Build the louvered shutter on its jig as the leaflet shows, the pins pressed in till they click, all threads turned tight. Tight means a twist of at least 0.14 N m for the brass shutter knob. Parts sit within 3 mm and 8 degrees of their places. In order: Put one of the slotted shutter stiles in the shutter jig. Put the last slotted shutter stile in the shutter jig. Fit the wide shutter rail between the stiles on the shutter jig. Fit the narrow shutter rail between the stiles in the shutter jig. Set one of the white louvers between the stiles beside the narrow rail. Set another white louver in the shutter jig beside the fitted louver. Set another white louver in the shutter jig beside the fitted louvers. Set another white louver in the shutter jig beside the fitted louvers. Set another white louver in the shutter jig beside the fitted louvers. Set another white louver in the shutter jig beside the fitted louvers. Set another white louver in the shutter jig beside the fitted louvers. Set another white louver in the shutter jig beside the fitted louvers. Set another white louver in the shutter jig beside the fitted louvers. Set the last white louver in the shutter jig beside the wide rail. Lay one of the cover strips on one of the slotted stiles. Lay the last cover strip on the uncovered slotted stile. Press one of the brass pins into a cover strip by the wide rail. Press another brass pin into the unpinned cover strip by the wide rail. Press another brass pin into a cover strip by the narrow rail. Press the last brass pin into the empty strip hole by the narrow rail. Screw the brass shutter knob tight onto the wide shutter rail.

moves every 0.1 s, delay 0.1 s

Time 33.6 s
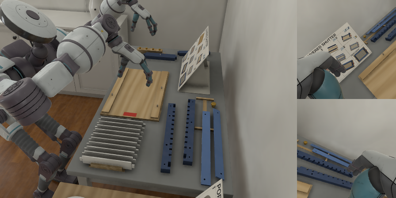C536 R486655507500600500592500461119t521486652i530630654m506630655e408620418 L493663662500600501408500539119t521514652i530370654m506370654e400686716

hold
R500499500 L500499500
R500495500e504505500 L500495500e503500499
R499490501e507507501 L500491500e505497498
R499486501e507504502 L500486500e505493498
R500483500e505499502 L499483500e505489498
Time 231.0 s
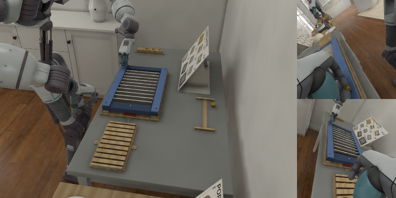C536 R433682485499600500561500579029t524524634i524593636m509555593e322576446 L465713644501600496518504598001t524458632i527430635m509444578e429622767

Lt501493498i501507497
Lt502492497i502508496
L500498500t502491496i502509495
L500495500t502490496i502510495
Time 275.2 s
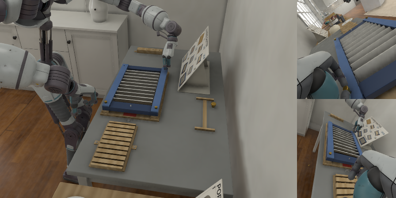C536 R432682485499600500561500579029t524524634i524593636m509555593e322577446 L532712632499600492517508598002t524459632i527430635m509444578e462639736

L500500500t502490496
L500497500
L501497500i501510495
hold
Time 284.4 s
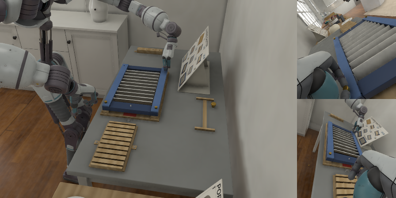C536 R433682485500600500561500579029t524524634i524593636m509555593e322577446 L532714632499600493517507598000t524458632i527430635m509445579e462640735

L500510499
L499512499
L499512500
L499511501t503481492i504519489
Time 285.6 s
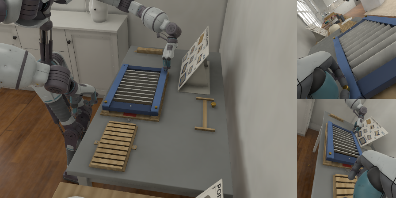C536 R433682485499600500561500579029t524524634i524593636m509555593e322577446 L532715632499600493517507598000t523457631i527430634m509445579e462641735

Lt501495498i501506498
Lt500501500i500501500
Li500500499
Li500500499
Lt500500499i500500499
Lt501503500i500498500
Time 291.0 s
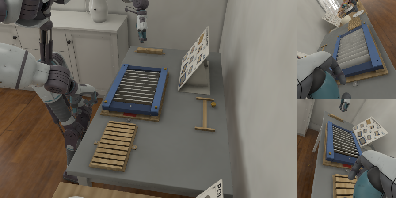C536 R433682485500600500561500579029t524524634i524593636m509555593e322577446 L489686680502600501480500598011t524464633i526420635m509446593e414595778

L461487549500492501500
L467489542500495501500e454458501
L475492532e466472499
L487496517
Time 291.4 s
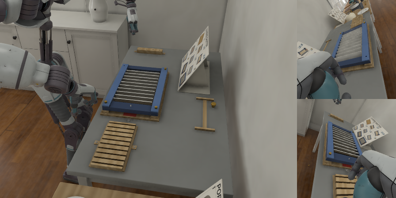C536 R432682485500600500561500579029t524524634i524593636m509555593e322577446 L474681699502600500470500595011t524464633i526420635m509446593e392572780

L496500507500500501500
hold
hold
hold
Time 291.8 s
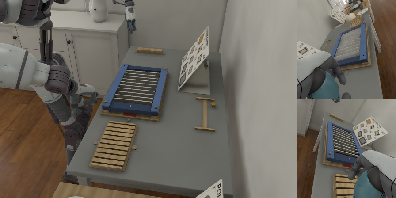C536 R433682485499600500561500579029t524524634i524593636m509555593e322577446 L472681702501600500470500595011t524464633i526420635m509446593e387568780

B494500500
B482500500
B469500500
B457500500
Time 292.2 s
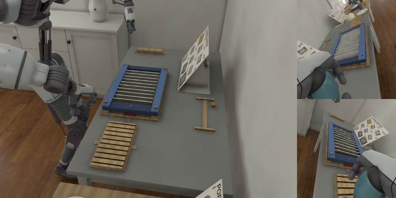C536 R430683485499600500561501579029t524524634i524593636m509555593e319577446 L469681703500600500470500595011t524464633i526420635m509446593e385568781

B447500499
B439500499
B434500499
B432500500
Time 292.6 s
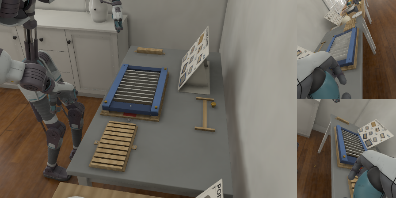C536 R406682489499600500562500579029t524524634i524593636m509555593e299577450 L446681706501600500470500595011t524464633i526420635m509446593e365568784

B433500500
B436500500
B441500499
B448500499
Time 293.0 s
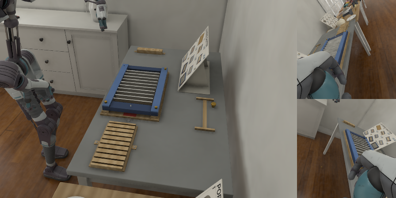C536 R379682494500600500562500579029t524524634i524593636m509555593e271577455 L419681711501600500470500595011t524464633i526420635m509446593e337568789

B459500500
B471500500
B484500500
hold
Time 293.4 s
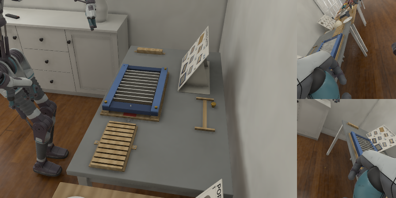C536 R362682497500600500562500579029t524524634i524593636m509555593e253577458 L402680714502600500470500595011t524464633i526420635m509446593e320568792

hold
hold
hold
hold
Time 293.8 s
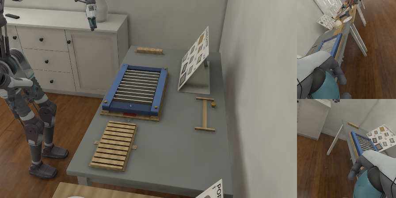C536 R364682497499600500562501579029t524524634i524593636m509555593e252577458 L404681714501600500470500595011t524464633i526420635m509446593e319568792

hold
hold
hold
hold
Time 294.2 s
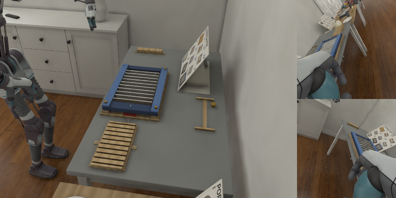C536 R363682497500600500562500579029t524524634i524593636m509555593e252577458 L403681714501600500470500595011t524464633i526420635m509446593e319568792

R500501500 L500501500
R499504500 L499504500
R498508500500500501500e505499500 L498508500500500501500e505501498
R499512500e508499500 L499512500e507501497
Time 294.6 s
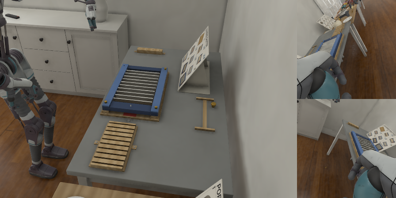C536 R363683497499600500562500579029t524524634i524593636m509555593e252577458 L403682714501600500470500595011t524464633i526420635m509446593e319569792

R499516501e509501501 L500516500e507503496
R501515500500500500500e506503502 L502515500500500500500e505505496
R499521500e508507502 L499521501e507509495
R499523500e508509502 L499523501e506510495
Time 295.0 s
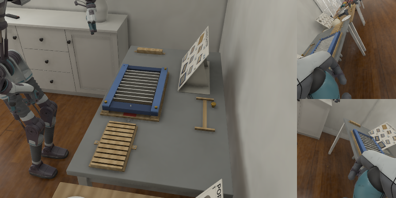C536 R362690497497600500562502579029t524524634i524593636m509555593e256577458 L403689714499600501470499595011t524464633i526420635m509446593e322570791

R499525500e508511502 L499524500e506513496
R500525500e507513501 L500524500e506515497
R501521500e506513502 L500521500e504514497
R501519500e504512503 L501520500e503514496
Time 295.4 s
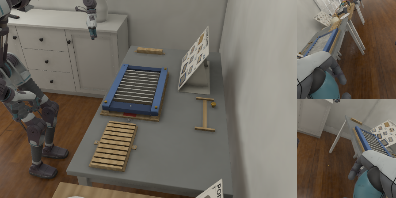C536 R362700497498600500561502579029t524524634i524593636m509555593e259582459 L402699714499600501470499595011t524464633i526420635m509446593e325575789

R500521500e504515503 L501521500e502516496
R500523500e503517503 L500523500e501519497
R500522500e503518502 L500522500e500519497
R500522500e502517502 L500522500e501519498
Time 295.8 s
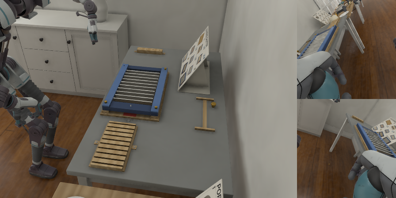C536 R362708497498600500562502579029t524524634i524593636m509555593e261588460 L402707714499600501470499595011t524464633i526420635m509446593e326582788

R500520499e502516502 L501520500e500517498
R500521500e502517502 L500520500e500518498
R500522500e502518501 L500521500e500519498
R500522500e502518501 L500522500e500519498
